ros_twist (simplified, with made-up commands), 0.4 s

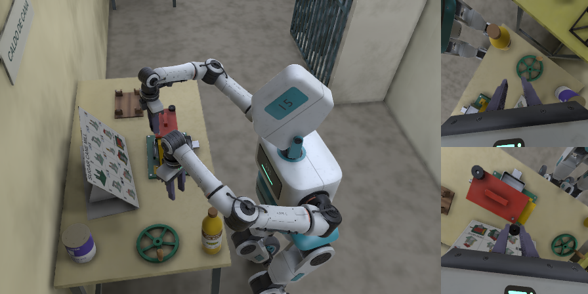R 482 -396 1057, 0 0 -100, -20 98 0, 27. L 479 -37 1077, 0 0 -100, 83 55 0, 39. Base. Camera 646 814 2251, -24 -63 -73, -95 31 4

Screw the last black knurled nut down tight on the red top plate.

right_twist: {linear: {x: -0.013, y: -0.008, z: -0.008}, angular: {x: 0.00, y: 0.00, z: 0.00}}
right_gripper: {position: 0.024}
left_twist: {linear: {x: 0.000, y: 0.000, z: 0.000}, angular: {x: 0.00, y: 0.00, z: 0.00}}
left_gripper: {position: 0.039}
cmd_vel: {linear: {x: 0.000, y: 0.000}, angular: {z: 0.000}}
